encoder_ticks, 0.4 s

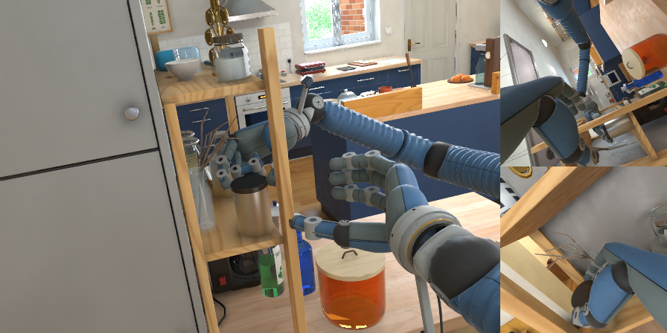R joints -26 78 -123 98 -61 -58 43, 597 -592 125, 33 87 -38, 93 -36 -1, 49, tips 25 25 198, 26 128 200, 11 72 101, -19 68 90. L joints 107 15 88 108 136 -3 66, 516 -354 142, 59 -81 -8, 80 59 -8, 104, tips 27 -10 198, 37 -140 200, 7 -140 200, -22 -142 194. Torso joints 303. Camera 760 303 480, -17 -92 -34, -96 23 -13
1748,2933,653,3161,1357,1383,2540,49,25,25,198,26,128,200,11,72,101,-19,68,90,3260,2219,3044,3277,3598,2015,2794,104,27,-10,198,37,-140,200,7,-140,200,-22,-142,194,303

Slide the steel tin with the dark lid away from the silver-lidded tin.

1749,2937,639,3154,1381,1385,2515,34,28,48,195,29,106,198,11,72,101,-19,68,90,3263,2093,3029,3174,3594,1982,2807,105,27,-10,198,37,-140,200,7,-141,199,-22,-141,194,303
